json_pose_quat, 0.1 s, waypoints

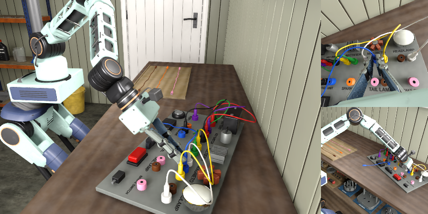R 599 -460 64, 67 -9 -73, -16 -99 -2, 10. Base. Camera 600 -1015 446, -8 91 -40, 100 9 0
{"arm": {"position": [0.599, -0.460, 0.064], "rotation": [0.018, 0.927, -0.080, 0.365], "gripper": 0.010}, "base": [0.000, 0.000, 0.000]}

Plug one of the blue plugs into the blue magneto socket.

{"arm": {"position": [0.596, -0.457, 0.045], "rotation": [0.013, 0.934, -0.083, 0.348], "gripper": 0.000}, "base": [0.001, -0.001, 0.000]}
